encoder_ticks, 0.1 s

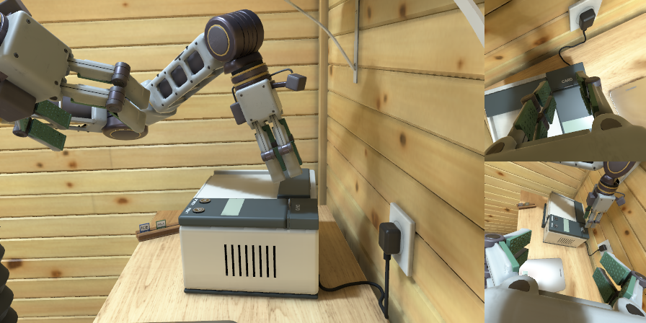R joints 51 45 -31 138 -105 78 0, 452 -37 344, 41 68 -61, 91 -36 22, 112. L joints 70 35 -54 92 60 -98 -143, 683 174 230, 34 -5 -94, -13 -99 0, 48. Torso joints 354. Camera 625 -514 414, -2 97 -25, 100 1 -4
2627,2557,1698,3614,854,2940,2049,112,2850,2451,1434,3098,2736,931,420,48,354

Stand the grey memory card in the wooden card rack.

2627,2557,1698,3613,854,2940,2049,112,2846,2446,1429,3087,2730,940,417,34,354
